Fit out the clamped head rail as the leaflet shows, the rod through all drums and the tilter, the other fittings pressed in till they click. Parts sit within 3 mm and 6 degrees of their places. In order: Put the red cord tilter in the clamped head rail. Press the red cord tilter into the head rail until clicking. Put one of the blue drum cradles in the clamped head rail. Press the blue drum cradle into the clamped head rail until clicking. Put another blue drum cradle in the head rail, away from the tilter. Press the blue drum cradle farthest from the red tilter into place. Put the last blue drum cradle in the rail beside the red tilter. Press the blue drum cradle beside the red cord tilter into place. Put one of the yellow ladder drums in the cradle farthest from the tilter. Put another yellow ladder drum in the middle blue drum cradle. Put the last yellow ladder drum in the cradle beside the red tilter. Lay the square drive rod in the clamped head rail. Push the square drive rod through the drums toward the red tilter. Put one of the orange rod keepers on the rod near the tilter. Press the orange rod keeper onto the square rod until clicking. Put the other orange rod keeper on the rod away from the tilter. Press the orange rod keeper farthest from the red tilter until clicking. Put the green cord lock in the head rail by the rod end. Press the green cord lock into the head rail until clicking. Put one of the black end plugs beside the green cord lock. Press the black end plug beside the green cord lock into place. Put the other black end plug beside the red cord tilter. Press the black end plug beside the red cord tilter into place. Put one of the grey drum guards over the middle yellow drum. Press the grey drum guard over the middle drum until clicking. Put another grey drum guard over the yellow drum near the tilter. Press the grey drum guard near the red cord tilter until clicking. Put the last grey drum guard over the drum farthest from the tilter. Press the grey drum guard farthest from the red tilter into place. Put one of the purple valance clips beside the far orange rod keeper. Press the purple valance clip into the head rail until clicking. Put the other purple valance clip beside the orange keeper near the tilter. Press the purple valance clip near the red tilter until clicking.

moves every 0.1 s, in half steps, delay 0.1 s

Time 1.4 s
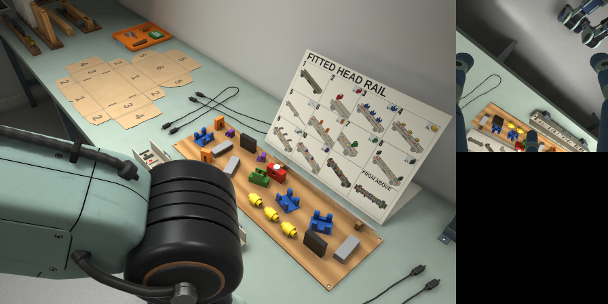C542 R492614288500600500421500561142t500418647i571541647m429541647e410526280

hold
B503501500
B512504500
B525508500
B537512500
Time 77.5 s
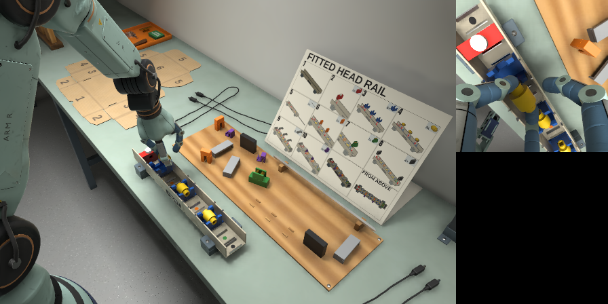C542 R455666433514599510593490464036t500473646i520511645m476514647e429537374

R491504505
hold
hold
R502506499500498500500
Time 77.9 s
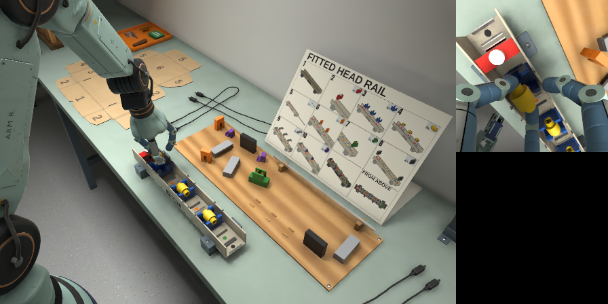C542 R451667435514599510593491464036t500473646i520511645m476514647e428538376

R502516499500496500500
R502522499
R502524499
R499526498
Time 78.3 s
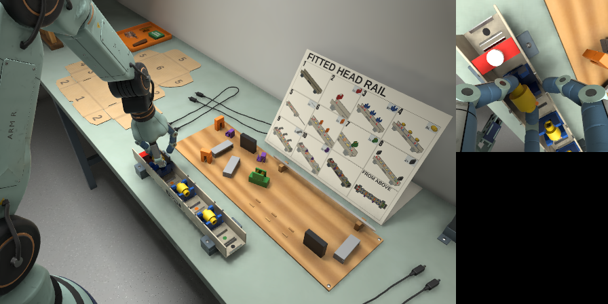C542 R451671435513599510593491465036t500473646i520511645m476514647e429540378

R500526500
R500520500
R500516500
hold
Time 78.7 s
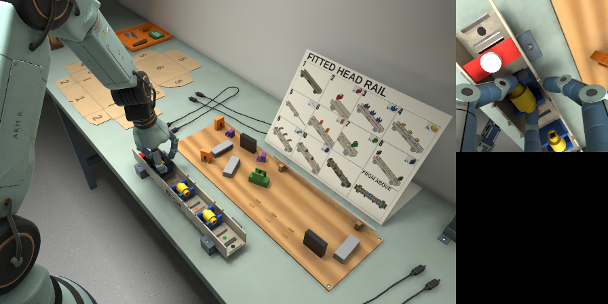C542 R451675435513599510593491465037t500473647i521512646m476514647e430542381

Ri497499499m505495498
hold
hold
Rt500502499i499499499m502497499
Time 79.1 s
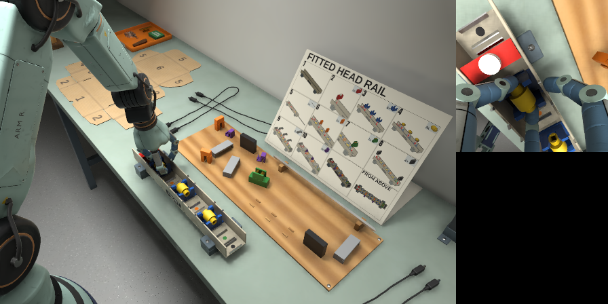C542 R451676435513599510593491465037t500473647i521512646m476514647e430542382

Rt500499500i501500500m500499500
Rt500498500i502501500m498501500
Rt500496500i504502500m496502500
Rt500491500i510506501m491505500
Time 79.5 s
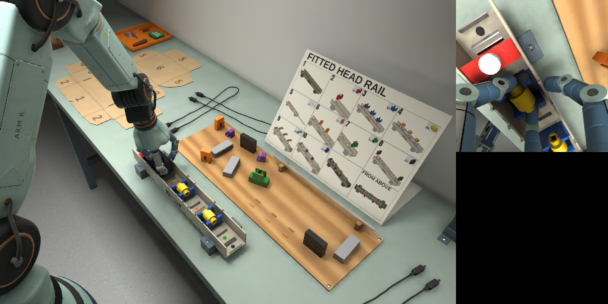C542 R451676435513599510593491465042t500470647i523513646m474515647e430542382

Rt500491500
Rt500495500m495503500
Rm499500500
Ri502501500
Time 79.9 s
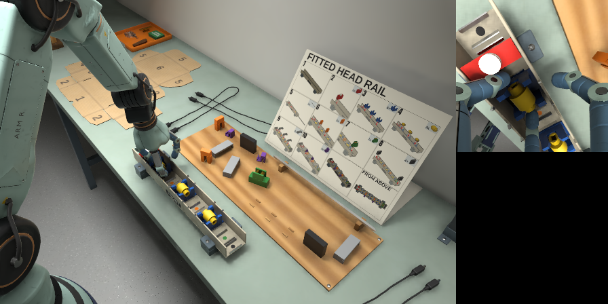C542 R451676435513599510593491465059t500462647i531518647m467519647e430542382

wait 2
R500476500t500512500i489494500m511494500
R504454499500502500500i489494500
R532452492501512502500t500512500i489494500m511494500
R564462483503524503500t500503500i498499500m503498499
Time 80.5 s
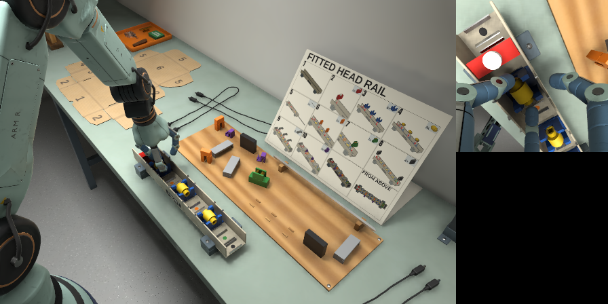C542 R452671435513599510593491465043t500471647i526515647m474515647e429540378

R592478476502538506500t500512496i486492494m515491493
R608492473504548507500t500505500i495497500m505497500
R614498471505556506500
R614500471505562506500t500508497i489494495m510494496
